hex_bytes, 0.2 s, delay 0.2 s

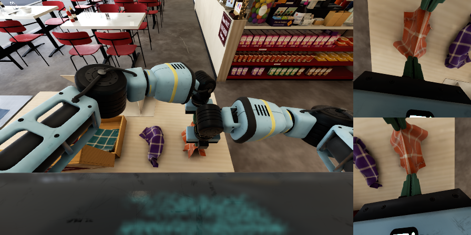R 90 490 251, 0 99 16, 100 0 -1, 2. L 92 489 367, 0 100 -5, -100 0 0, 2. Base. Head 0 52. Camera 623, 0 78 62, 100 0 0

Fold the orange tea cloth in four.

81F7FB748800800800FCD81780A74C800800800FFF800800800800800
